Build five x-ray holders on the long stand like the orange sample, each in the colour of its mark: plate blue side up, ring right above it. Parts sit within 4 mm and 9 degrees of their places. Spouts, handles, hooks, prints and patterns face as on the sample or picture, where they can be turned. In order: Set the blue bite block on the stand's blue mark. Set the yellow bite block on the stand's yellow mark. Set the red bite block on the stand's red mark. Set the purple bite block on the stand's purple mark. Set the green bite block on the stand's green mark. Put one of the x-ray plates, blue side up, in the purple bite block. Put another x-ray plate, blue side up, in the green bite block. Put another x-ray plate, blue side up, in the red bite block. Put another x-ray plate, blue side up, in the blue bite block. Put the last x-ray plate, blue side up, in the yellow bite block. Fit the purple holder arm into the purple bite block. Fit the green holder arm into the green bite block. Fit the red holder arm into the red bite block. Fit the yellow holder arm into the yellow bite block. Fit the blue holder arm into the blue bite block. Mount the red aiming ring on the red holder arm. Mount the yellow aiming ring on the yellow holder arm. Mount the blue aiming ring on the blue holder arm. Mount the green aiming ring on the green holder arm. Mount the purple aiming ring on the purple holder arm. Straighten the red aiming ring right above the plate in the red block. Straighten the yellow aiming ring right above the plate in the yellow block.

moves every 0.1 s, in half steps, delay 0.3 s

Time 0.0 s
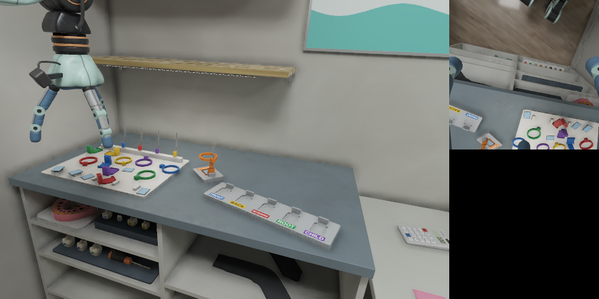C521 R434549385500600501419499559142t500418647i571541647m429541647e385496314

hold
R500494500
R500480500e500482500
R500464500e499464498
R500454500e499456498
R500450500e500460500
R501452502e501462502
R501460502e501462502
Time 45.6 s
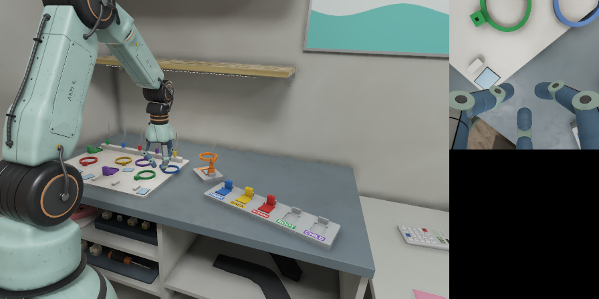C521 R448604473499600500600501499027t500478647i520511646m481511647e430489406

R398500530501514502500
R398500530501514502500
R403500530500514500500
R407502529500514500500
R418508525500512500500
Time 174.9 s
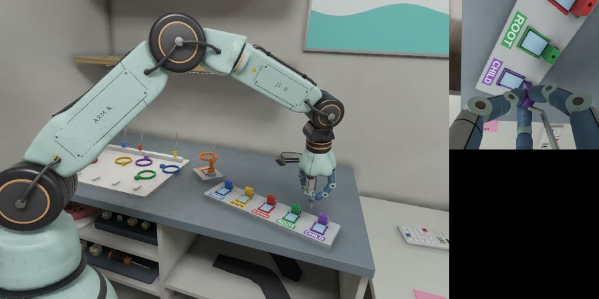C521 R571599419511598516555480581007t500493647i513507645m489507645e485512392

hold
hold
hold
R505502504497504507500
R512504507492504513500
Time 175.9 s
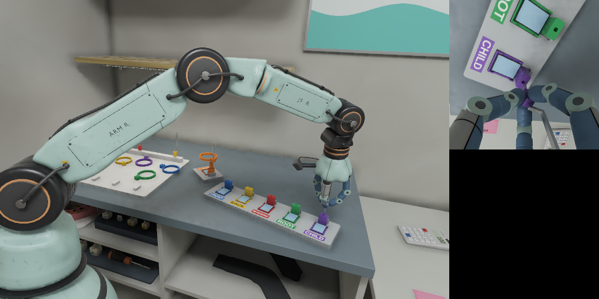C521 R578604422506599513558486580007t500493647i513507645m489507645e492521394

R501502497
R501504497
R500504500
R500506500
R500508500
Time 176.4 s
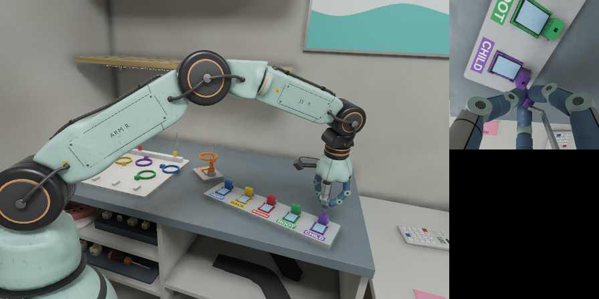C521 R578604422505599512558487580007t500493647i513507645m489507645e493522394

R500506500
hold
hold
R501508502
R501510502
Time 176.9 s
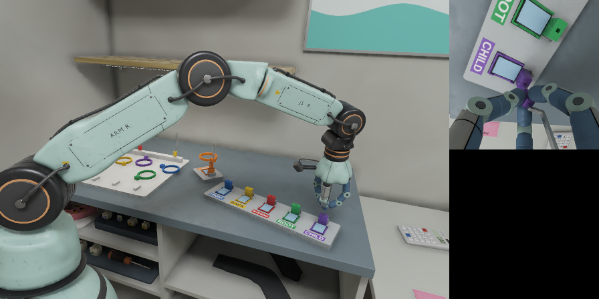C521 R578605421505599513558487580006t500493647i513507645m489507645e493522394

R501510502
hold
R500506500
hold
Rt500499500i491496496m509496496
R500502500i497499499m503499499
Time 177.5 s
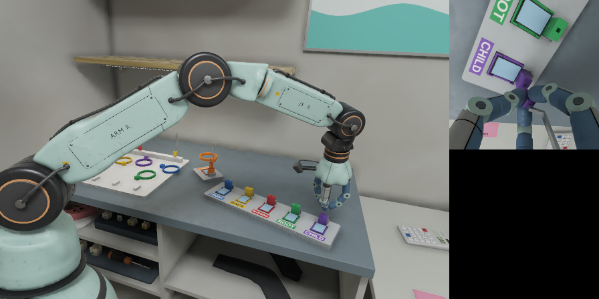C521 R578606422505599513558487580006t500494647i513507645m489507645e493523394

R500498500i501501500m499501500
R501496502t500498499i503502500m497502500
R501496502t500496500i504503500m496503500
R500494500t500490500i506504501m494504501
R500490500i503503501m496502501
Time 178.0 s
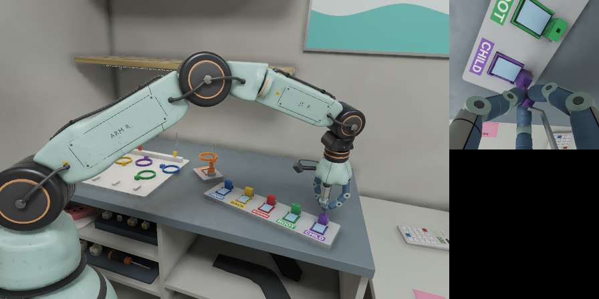C521 R578605422505599512558487580009t500492647i515507645m488507645e493523394

R502488503i499501501m500500501
R502490506i496499501
R501496504
hold
hold
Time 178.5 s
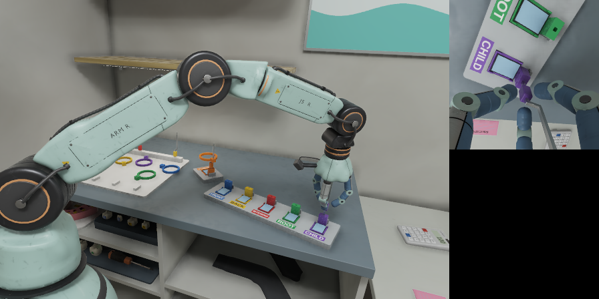C521 R578603422505599512558487580023t500482647i518510646m483510646e493523394

Ri495497500m505497500
Ri490494495m509494496
Ri490494495m509494496
Ri490494494m510494495
Ri490494494m510495495
R500500500i489496494m511496494
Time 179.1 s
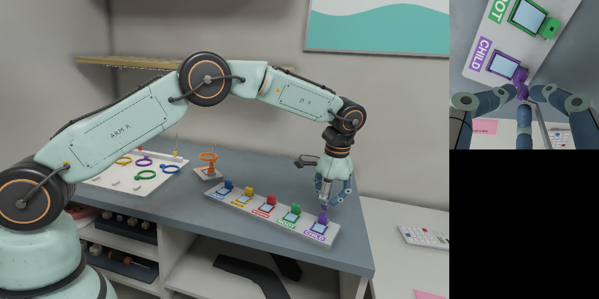C521 R578603423505599512558487580011t500482647i510506645m490506645e493523394

hold
hold
Rm510499495
Ri489499494
hold
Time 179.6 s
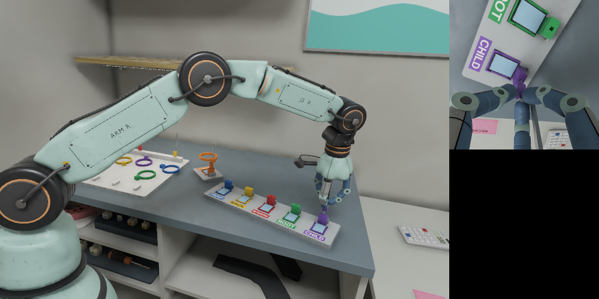C521 R578603423505599512558487580008t500482647i508502643m491502644e493523394

hold
R500502500500502500500
R498506501500504500500
R498512501
R498520501498502501500
R498530501m508499496
R498536501i491499496m508499497
R497532499i492499496
R497526499i492498496
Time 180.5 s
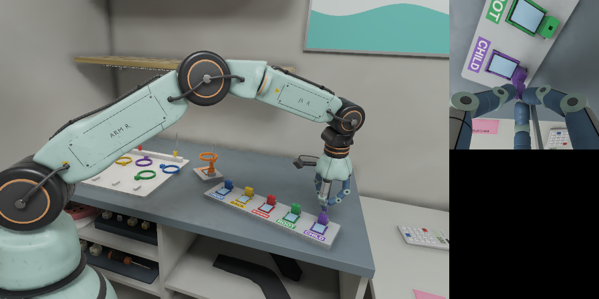C521 R578604423506599512560487579008t500481647i508502643m491502643e493523395

hold
Rm505499499
hold
hold
R499510498i496499498m503499500
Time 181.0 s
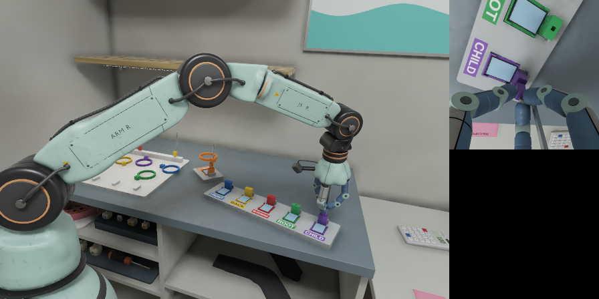C521 R578607423507599512560486579008t500482647i508503643m491503643e493523395

R500502500i500499500m501500500
R500498500t500498500i502501500m498501500
R500496500t500495500i504502500m496502500
R500496500i504503500m496502500
R500496500i504503501m496503501
Rt500500499i505505502m495504502
Rt500501500i505505503m495504503
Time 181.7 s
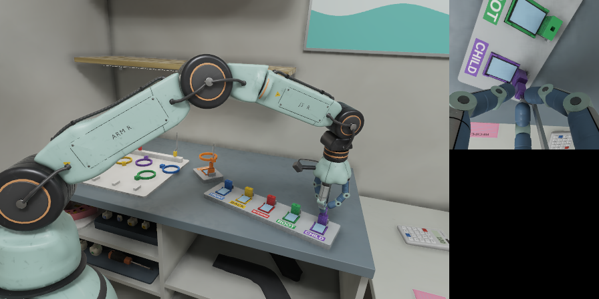C521 R578606423505599512560487579015t500478647i512504643m488505643e493524395

Rt500501500m496504502
Ri503503501m497503501
R498498497i502502501
R489490483
R476480470
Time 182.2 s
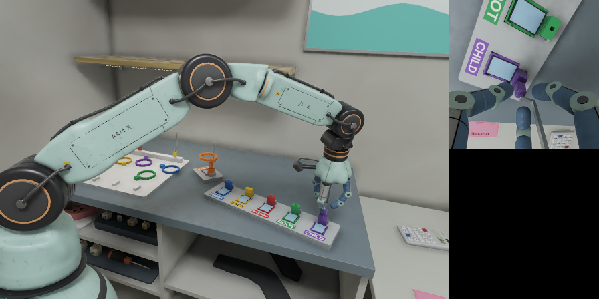C521 R578606423505599512560487579025t500478647i517510646m482510646e493524395

R451478472502498499500
R426480486
R415488517503496501500
R412496545503496501500
R412500555502496499500
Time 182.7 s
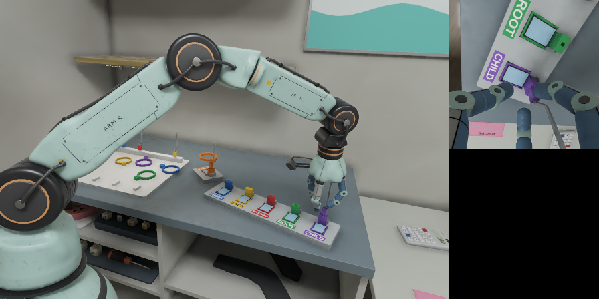C521 R568601418506599513560486579027t500478647i519511647m481511646e484511393

R413500557502496499500
R411502558503496501500
R411502558504496499500
R411502558504496499500
R413500557503496501500
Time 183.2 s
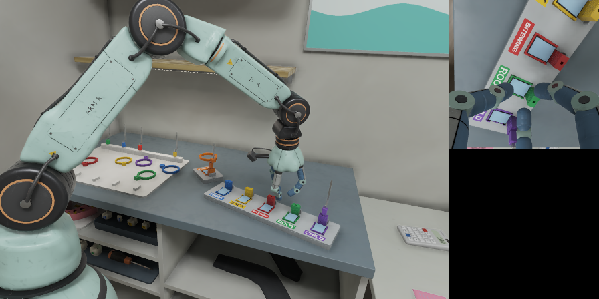C521 R544601432507599515556483581027t500478647i519511647m481511646e467499397

R411500558503496501500
R412502555503496498500
R410502556503496498500
R413500557504496499500
R411500558504494499500
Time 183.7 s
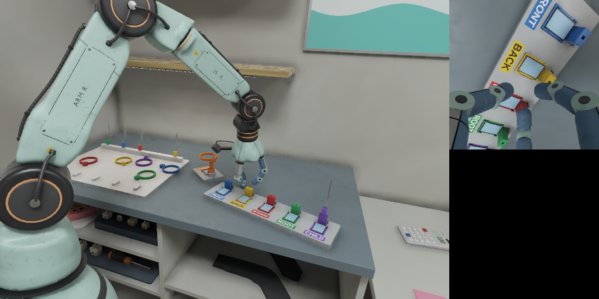C521 R519602448508598519553480582027t500478647i519511647m481511646e452492400

R413502557
R413502557503496501500
R414502556504496499500
R413502557504496499500
R411500558504496499500
